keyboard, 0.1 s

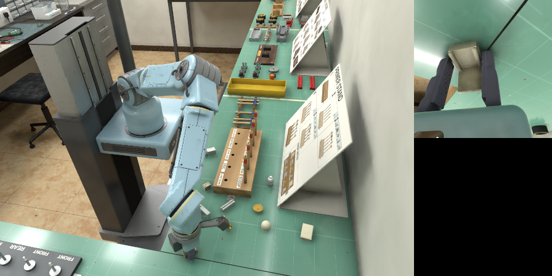R -93 727 461, 0 100 0, 49 0 -87, 39. Base. Camera 743, -4 61 79, 100 7 0

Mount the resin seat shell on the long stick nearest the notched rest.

> x39
